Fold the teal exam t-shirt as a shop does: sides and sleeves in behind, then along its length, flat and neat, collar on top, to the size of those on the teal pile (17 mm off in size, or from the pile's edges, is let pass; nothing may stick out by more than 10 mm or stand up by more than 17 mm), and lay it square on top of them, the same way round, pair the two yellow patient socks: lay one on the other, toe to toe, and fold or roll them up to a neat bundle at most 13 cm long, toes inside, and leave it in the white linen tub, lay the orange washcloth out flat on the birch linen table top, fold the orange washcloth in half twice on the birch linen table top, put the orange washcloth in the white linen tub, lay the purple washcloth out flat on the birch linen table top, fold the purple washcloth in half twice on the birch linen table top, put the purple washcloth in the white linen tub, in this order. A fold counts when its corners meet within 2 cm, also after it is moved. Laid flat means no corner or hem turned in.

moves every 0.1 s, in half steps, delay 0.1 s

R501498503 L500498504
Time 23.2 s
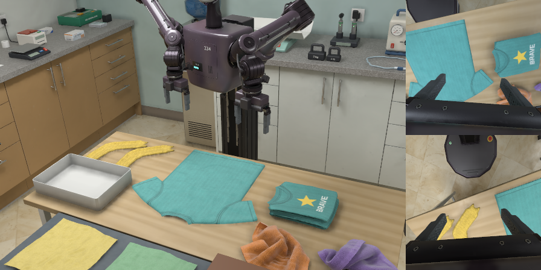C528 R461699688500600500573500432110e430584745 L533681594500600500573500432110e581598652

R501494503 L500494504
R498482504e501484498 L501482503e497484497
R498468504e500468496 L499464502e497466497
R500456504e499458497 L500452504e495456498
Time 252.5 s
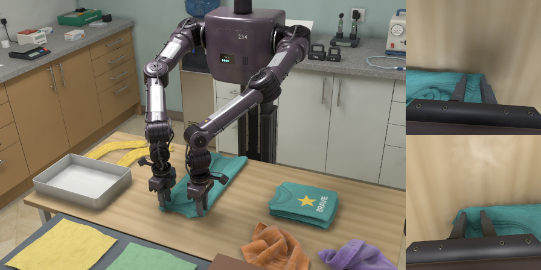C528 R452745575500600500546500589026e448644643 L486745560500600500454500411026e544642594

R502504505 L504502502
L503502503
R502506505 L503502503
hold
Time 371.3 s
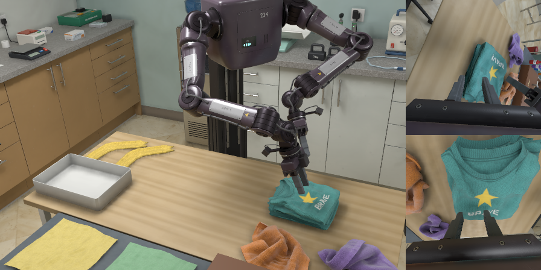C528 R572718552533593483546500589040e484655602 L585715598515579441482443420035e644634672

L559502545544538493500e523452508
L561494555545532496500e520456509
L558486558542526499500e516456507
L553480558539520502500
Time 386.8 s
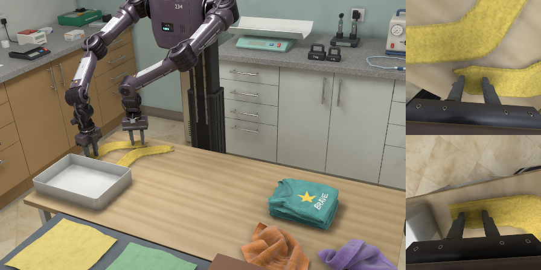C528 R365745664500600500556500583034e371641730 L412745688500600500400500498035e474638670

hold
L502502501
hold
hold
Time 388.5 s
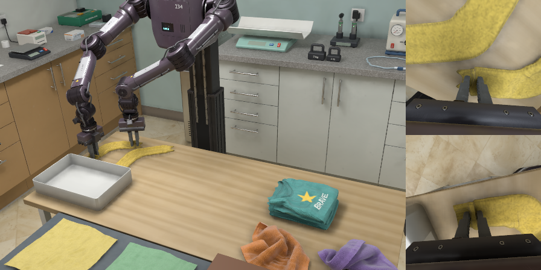C528 R367745667500600500556500583010e369642733 L409746688500600500400500498014e471638673

R504504506500500500497
L504504502500500500497
R502506505500500500497
L504502500500500500497
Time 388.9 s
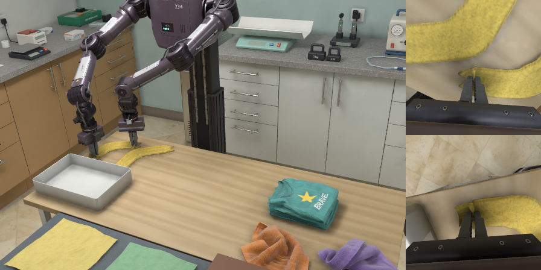C528 R367745667500600500556500583003e369642734 L408746688500600500400500498004e470638674

R503504503
hold
L504502500500500500504
R503504503502500501504
hold
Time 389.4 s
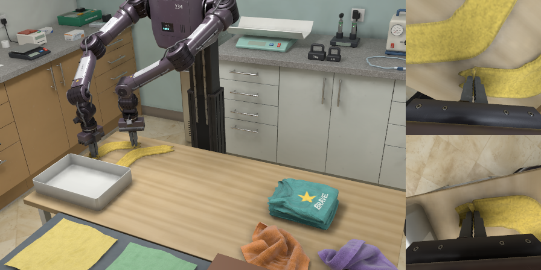C528 R367745667500600500556500583003e369642734 L408746688500600500400500499003e470638674

hold
hold
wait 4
R503492503 L504492500
R503480503 L504480500
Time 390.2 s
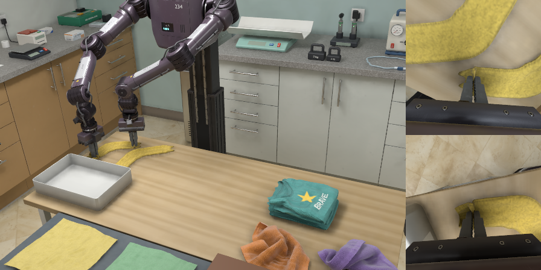C528 R367745667500600500556500583003e369642733 L408745688500600500400500499004e471638673

R504468502 L504470500500498500500
R506460501 L506466501
R509458500500498500500 L506464501
R513458495 L509462500500498500500
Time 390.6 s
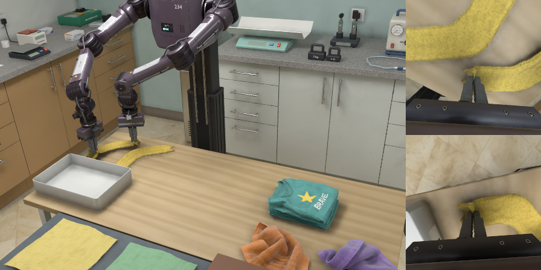C528 R368739667500600500556500583003e366640735 L409739688500600500400500498004e472636671

R522458490500496500500 L515460496
R531460485 L524458491500496500500
R539468480500496500500 L532464488500496500500
R542478479500496500500 L537472486500496500500
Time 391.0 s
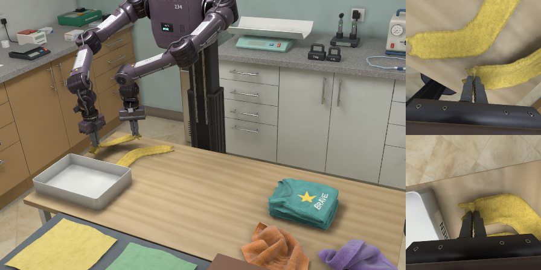C528 R372730664500600500554500584003e365637734 L412730686500600500400500495004e475632665

R542488479500494500500 L538484484500494500500
R542494479500494500500 L538494484500494500500
R542498479500494500500 L539498486501494498500
R543498477500494500500 L539500485501494498500
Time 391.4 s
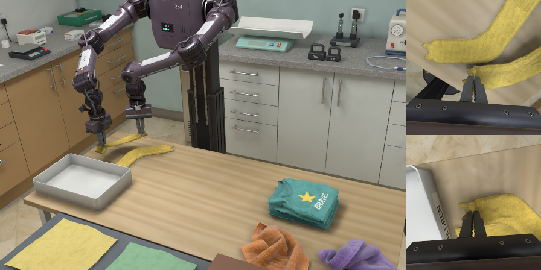C528 R381728659500600500550500587003e369636729 L420728683500600500400500492004e483630660

R543498477500494500500 L539500485500494500500
R542498479500494500500 L539500485500494500500
R539498480 L538498484500494500500
R537498481500496500500 L537498486500494500500e531490485
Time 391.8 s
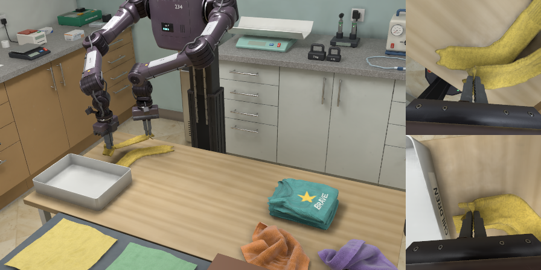C528 R390728654501600500546499589003e375636723 L428728679500600500401500487004e490630656

R533498484 L532500488500496500500
R527498488499496502500 L526500490500498500500
R516498494 L515498496500498500500
R506498501 L504498500
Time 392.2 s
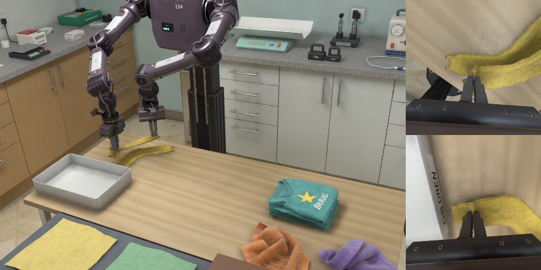C528 R396728650500600500544500590003e381636719 L435728676500600500401500484004e497629653

hold
hold
hold
hold
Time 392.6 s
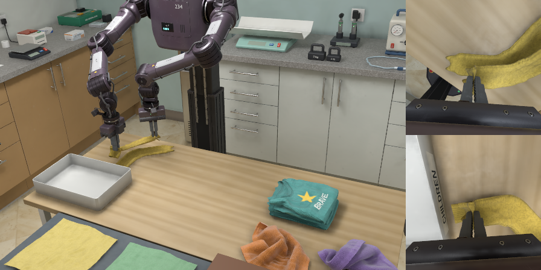C528 R396728650500600500544500590003e382636718 L434728676500600500401500484004e497628653

hold
R500498504
hold
hold
hold
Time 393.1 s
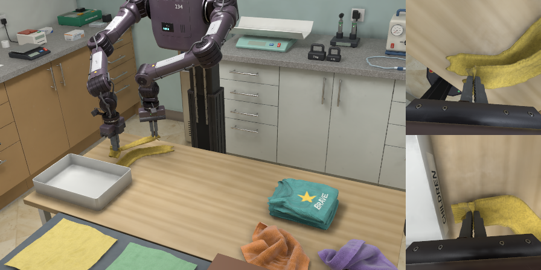C528 R396728650500600500544500590003e381636718 L434728676500600500401500484004e497628653

R504506500 L504506500
R509512500 L507514499
R512518499 L510520498
R511520496498498499500 L510522498499498502500
